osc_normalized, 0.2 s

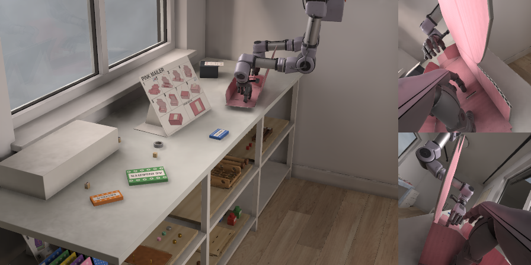R 362 -92 846, 0 70 -72, 14 71 69, 95, tips 15 -9 124, 25 101 126, 5 101 125, -16 102 121, -38 95 107. L 360 122 789, 0 -1 -100, 0 100 -1, 25, tips 16 -21 115, 24 -78 117, 5 -44 71, -11 -41 63, -27 -38 57. Base. Camera -43 2796 1793, 22 -89 -41, -97 -24 1

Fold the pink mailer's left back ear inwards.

[-0.032, 0.181, 0.000, 0.032, 0.102, 0.168, -0.91, -0.007, 0.005, 0.003, 0.000, 0.000, 0.000, 0.000, 0.000, 0.000, 0.000, 0.000, 0.000, 0.000, 0.000, 0.000, 0.000, 0.000, 0.000, 0.000, 0.000, 0.000, 0.19, 0.000, 0.000, 0.000, 0.000, 0.000, 0.000, 0.000, 0.000, 0.000, 0.000, 0.000, 0.000, 0.001, -0.001, 0.008, 0.000, 0.000, 0.000]
